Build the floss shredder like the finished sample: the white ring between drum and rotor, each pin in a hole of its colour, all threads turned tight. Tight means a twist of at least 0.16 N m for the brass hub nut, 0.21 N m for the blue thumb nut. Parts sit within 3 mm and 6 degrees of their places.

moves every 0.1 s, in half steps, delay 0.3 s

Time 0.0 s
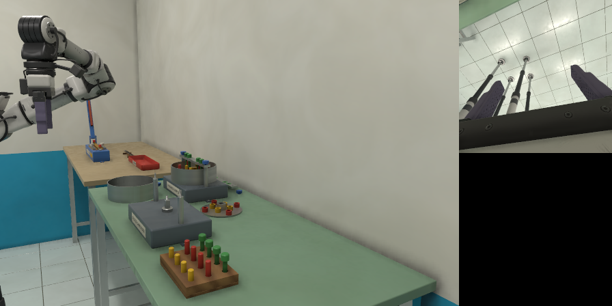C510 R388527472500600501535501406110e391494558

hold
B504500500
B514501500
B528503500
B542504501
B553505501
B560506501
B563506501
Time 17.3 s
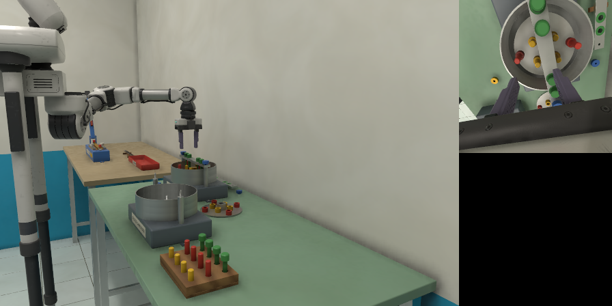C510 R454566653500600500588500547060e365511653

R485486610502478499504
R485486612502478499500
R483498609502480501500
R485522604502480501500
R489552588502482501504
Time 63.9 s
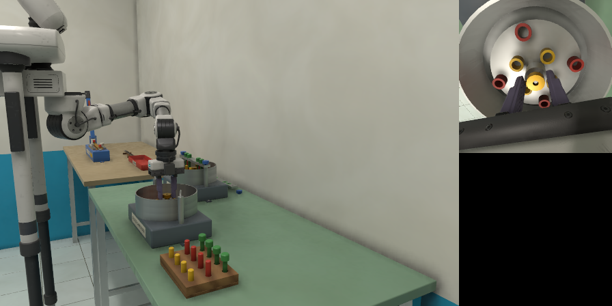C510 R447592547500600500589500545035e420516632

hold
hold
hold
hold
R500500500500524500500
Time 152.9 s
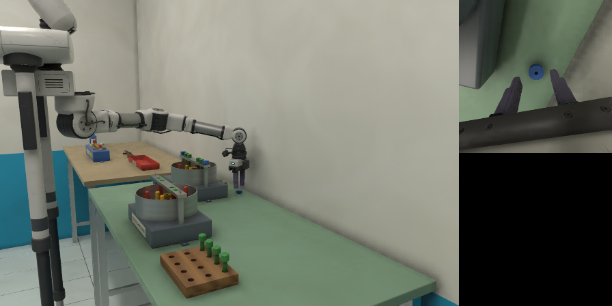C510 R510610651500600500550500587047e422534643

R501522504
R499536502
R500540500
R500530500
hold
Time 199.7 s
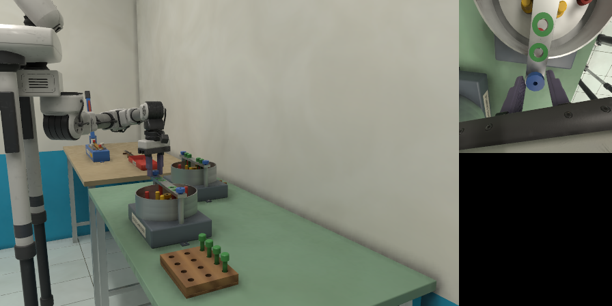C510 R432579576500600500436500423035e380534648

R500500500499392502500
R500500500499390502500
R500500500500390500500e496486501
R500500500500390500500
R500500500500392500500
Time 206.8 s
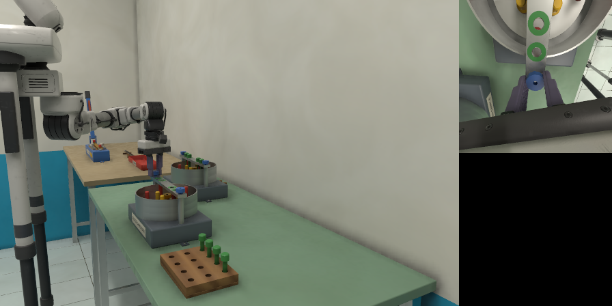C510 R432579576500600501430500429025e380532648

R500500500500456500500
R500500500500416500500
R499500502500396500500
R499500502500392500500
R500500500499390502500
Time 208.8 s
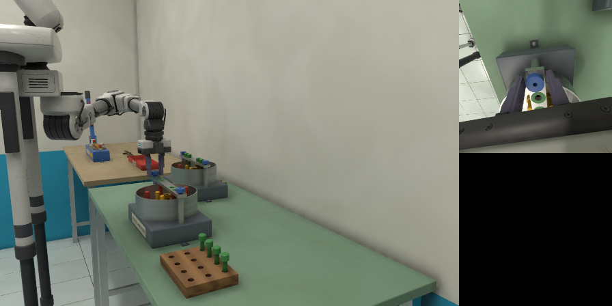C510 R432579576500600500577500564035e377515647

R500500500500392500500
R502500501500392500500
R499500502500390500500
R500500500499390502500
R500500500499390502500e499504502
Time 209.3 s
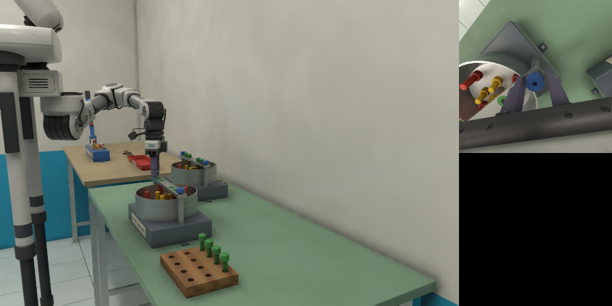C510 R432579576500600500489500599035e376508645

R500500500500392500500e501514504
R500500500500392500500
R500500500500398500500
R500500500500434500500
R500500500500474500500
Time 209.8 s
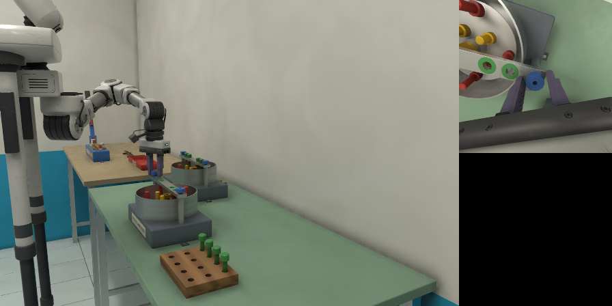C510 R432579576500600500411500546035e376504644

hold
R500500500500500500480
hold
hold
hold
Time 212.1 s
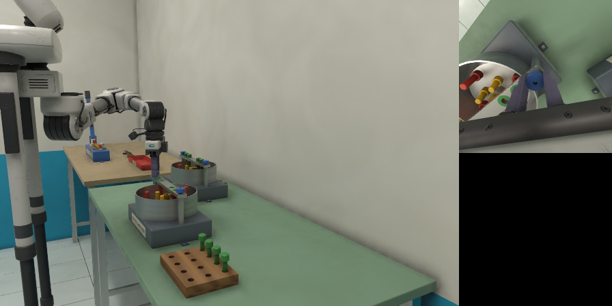C510 R432579576500600500509500600025e377513646

R499500504498608499500
R499500504500608500500
R499500504501608498500e501530502
R499500504501610498500
R501500504501610498500
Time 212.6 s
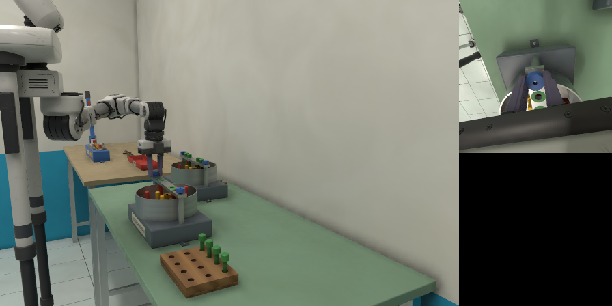C510 R432579575500600500588500548025e378520647

R501500504499610498500
R501500504499608498500
R501500504499608498500
R501500504499608498500
R503500505499610498500
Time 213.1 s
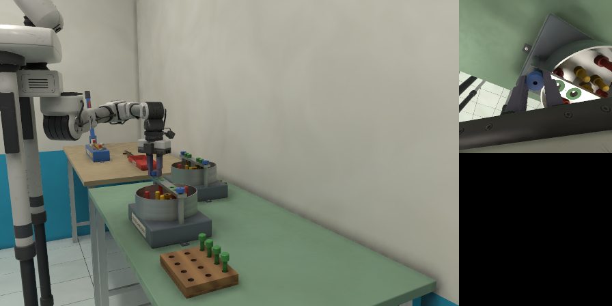C510 R432579575500600500588500453025e379526648

R503500503499610498500
R503500503499608498500
R503500503499608498500
R504500501499608498500
R502500501497602497500
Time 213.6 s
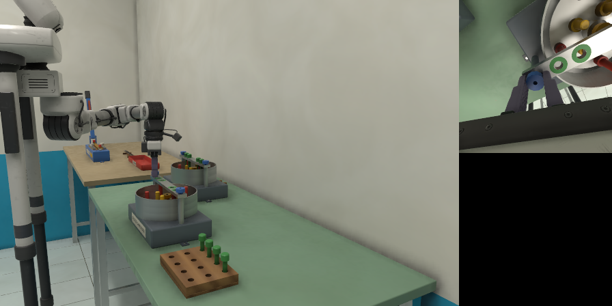C510 R432579576499600501510501401025e380530648

R502500501496566499500e496520501
R502500501498526499500
hold
hold
R502500501498500499510
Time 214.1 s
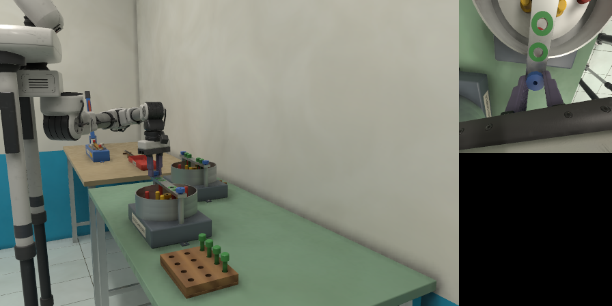C510 R432579576500600501432500427025e380534648

hold
hold
hold
hold
hold
R501500498500476500500
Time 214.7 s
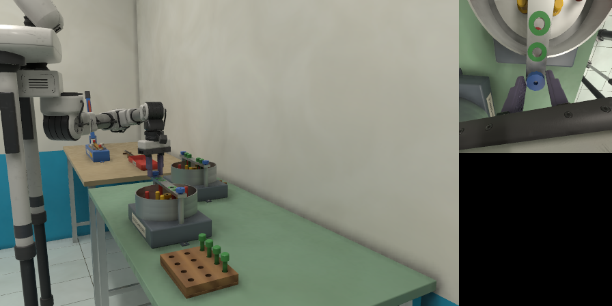C510 R432579576500600500430500429035e380535648

R500500500500434500500
R500500500500402500500
R498500499499392502500
R500500500499392502500e500488500
R500500500499392502500
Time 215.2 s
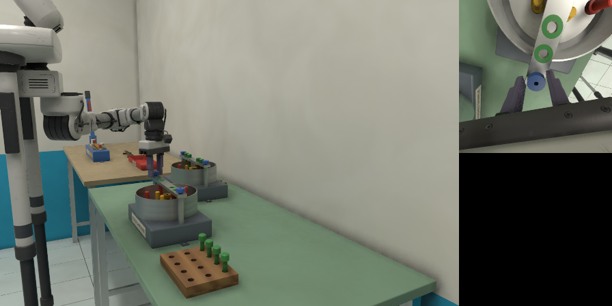C510 R432579576500600500454500411035e379534648

R500500500500390500500
R499500502502390501500
R499500502501390502500
R500500500499390502500
R500500500500392500500e496490501
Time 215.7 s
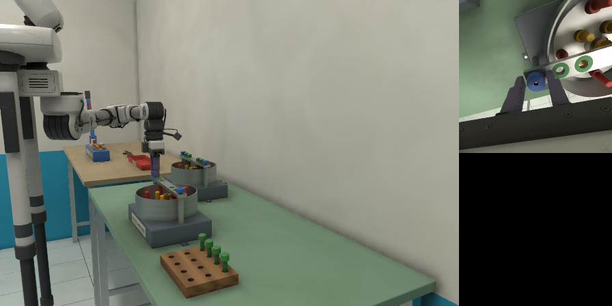C510 R432579576500600500548500413035e379530648

R500500500500392500500
R500500500500390500500
R500500500500390500500
R500500500500392500500
R500500500499392502500
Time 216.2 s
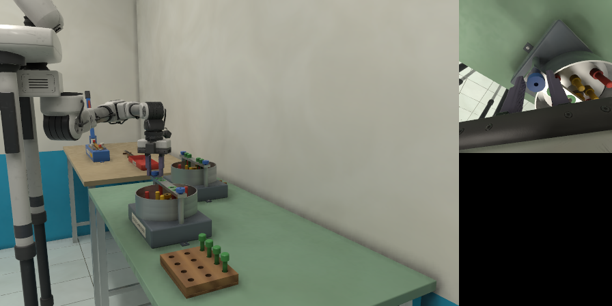C510 R432579576500600500600500492035e378525648

R500500500499414502500
R500500500500456500500
R500500500500488500500
hold
R500500500500500500480
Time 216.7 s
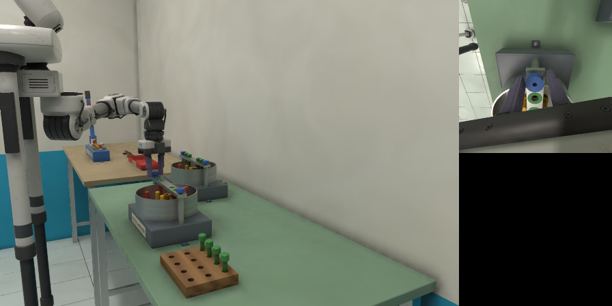C510 R432579576500600500571500570035e377519647

hold
hold
hold
hold
hold
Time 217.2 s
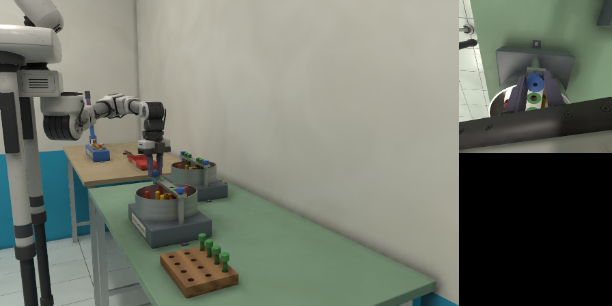C510 R432579576500600500570500572026e377519647

R502500501500524500500
R502500501500566500500
R502500501501598498500
R502500501501610498500
R500500500501610498500e503530503
R500500500499610498500
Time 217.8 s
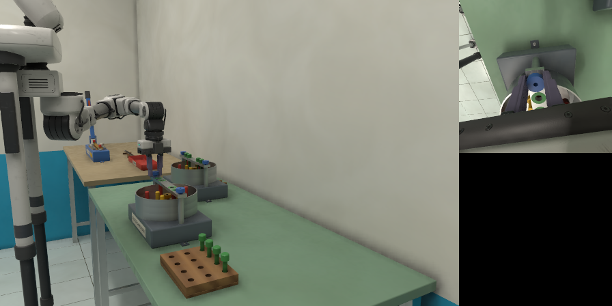C510 R432579576500600500588500548025e377520648

R500500500499610498500
R500500500499610498500
R498500499499610498500
R498500499499612498500
R498500499498612499500
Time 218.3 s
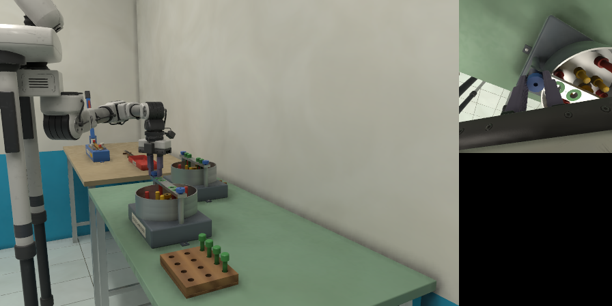C510 R432579576500600500588500453025e379526648

R498500501498610499500
R498500501498600499500
R498500501498584499500
R498500501500568500500
R497500503500556500500
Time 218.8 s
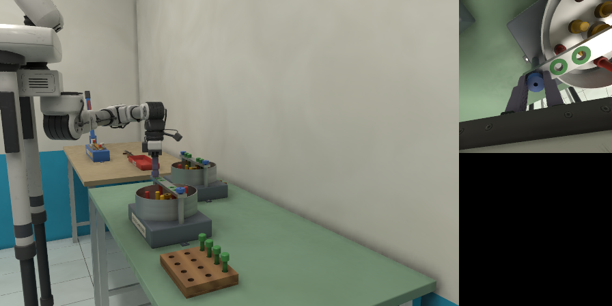C510 R432579576500600500511500401025e380530648

R497500503500540500500e501514498
R497500503500522500500
hold
hold
R499500502500502500512
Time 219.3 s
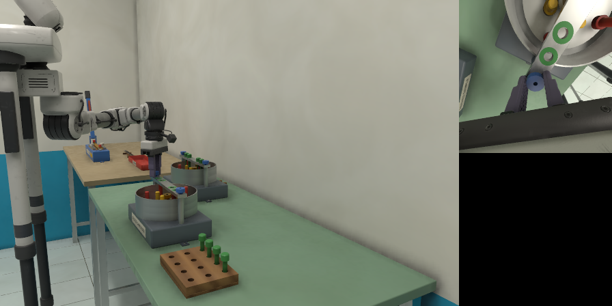C510 R432579576500600500464500407026e380533648

hold
hold
hold
R499500502500502500500
hold
R500496500
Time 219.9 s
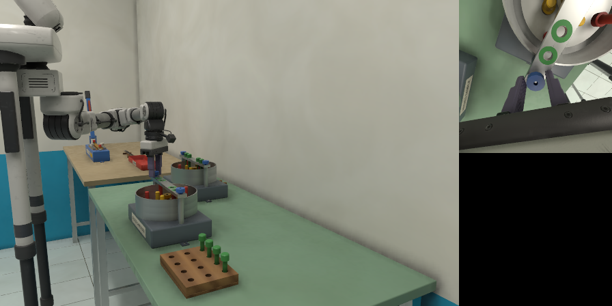C510 R432579576500600500462500407038e380534648

R501476498
R503454495
R513442476
R525442455e561440479
R540458428e590436464
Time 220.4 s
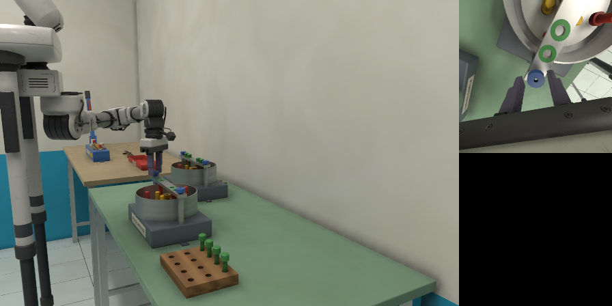C510 R432576576500600500462500408038e380533648

R549476410e609448448
R554490399500502500500
R556498399
R556506399
R556510399498500499497
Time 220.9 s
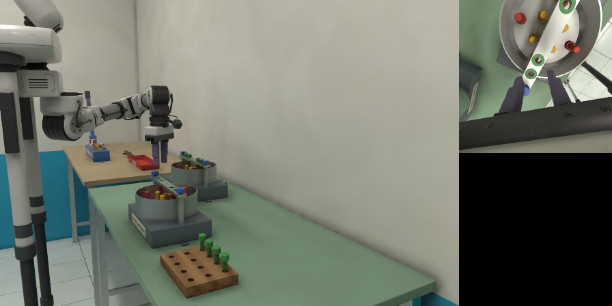C510 R441565560500600500461500408038e398520641

R556512399
R556514399501502498500
R556516399
R556518399
R557520401
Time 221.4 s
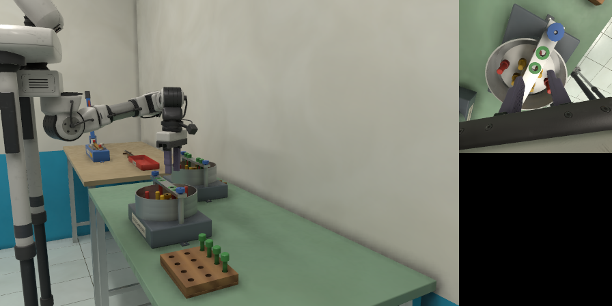C510 R456567533499600500461500408038e425516620

R557522401
R557522401499502498500
R555524401
R555526403
R557528403499500498497
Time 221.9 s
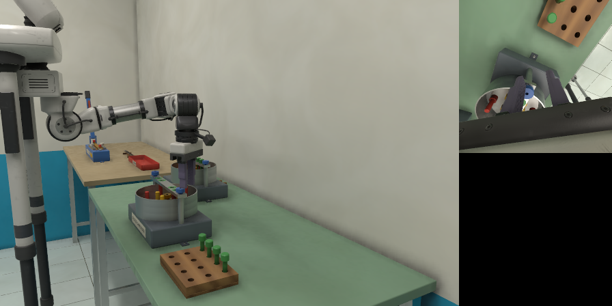C510 R470572507499600501460500408035e442516595

R557532403499500498497
R557536403
R556542407
R553548411499502498500
R546556421
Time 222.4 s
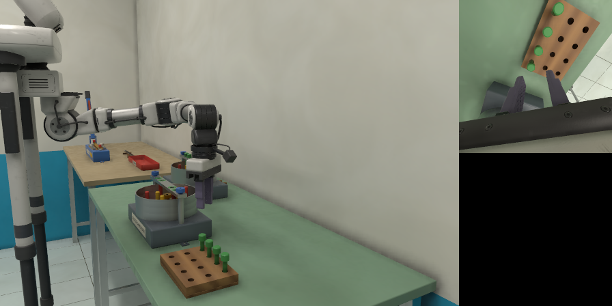C510 R485579481500600500459500409035e449521567

R540560436
R527556462
R515546483
R507528498
R504510501
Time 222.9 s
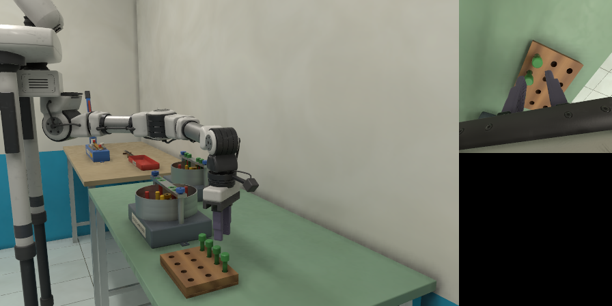C510 R496592460500600500458500409032e447529538

R502502501
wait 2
R499506502
R498512501
R498520499
R500524500
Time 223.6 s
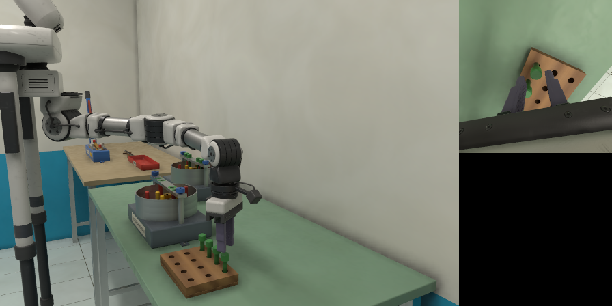C510 R497597459500600500458500409032e446532534

R500528500
R500524500
R500516500
hold
hold
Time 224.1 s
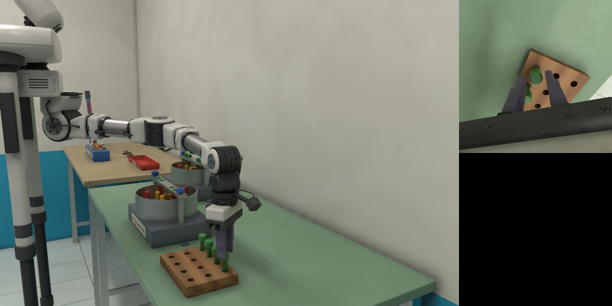C510 R497602459500600500458500409032e446535534

R500500500500500500478
hold
hold
hold
hold
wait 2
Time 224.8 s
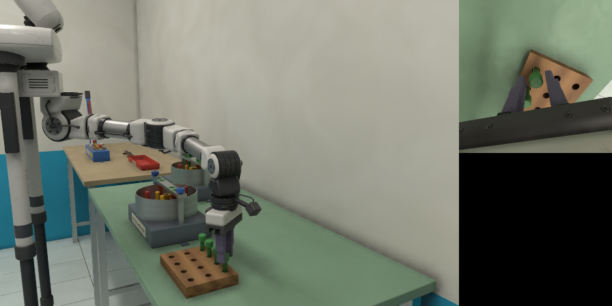C510 R497604459500600500458500409025e446536533

hold
R500478500
R499452502
R496424507
R490408516
R481406534502502501500
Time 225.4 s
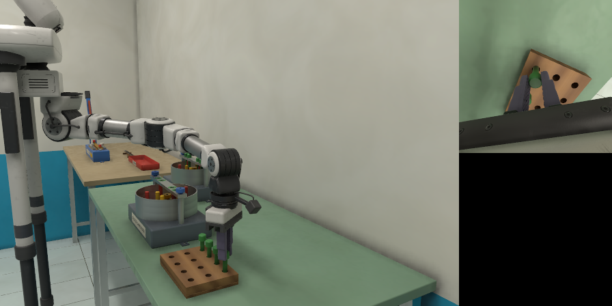C510 R497601459500600500458500409020e446535534

R472414552501504502500
R462426566499504502500
R457436575499504502500
R454446581501504502500
R453452585501504502500
